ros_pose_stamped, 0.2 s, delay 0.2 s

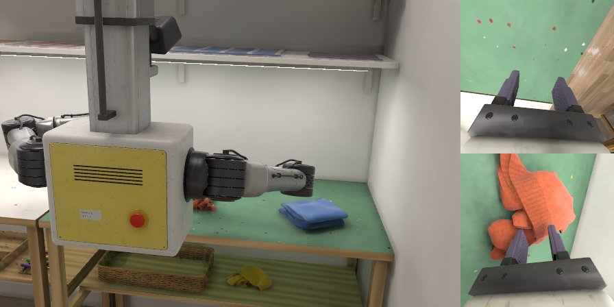R 552 -68 841, 68 17 -71, 69 17 71, 38. L 470 174 940, 0 0 -100, -100 -3 0, 60. Base. Camera -984 -388 1456, 95 13 -29, 14 -99 3
right_pose: {position: {x: 0.5524, y: -0.0676, z: 0.8407}, orientation: {x: 0.569, y: 0.728, z: 0.301, w: 0.235}}
right_gripper: {position: 0.0382}
left_pose: {position: {x: 0.4699, y: 0.1736, z: 0.9395}, orientation: {x: 0.719, y: -0.695, z: 0.001, w: 0.001}}
left_gripper: {position: 0.0603}
base: {forward: 0.0000, left: 0.0000, turn_left: 0.000}

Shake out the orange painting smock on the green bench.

right_pose: {position: {x: 0.5562, y: -0.0677, z: 0.8344}, orientation: {x: 0.570, y: 0.728, z: 0.301, w: 0.234}}
left_pose: {position: {x: 0.4699, y: 0.1734, z: 0.9396}, orientation: {x: 0.719, y: -0.695, z: 0.002, w: 0.001}}
base: {forward: 0.0000, left: 0.0002, turn_left: 0.000}
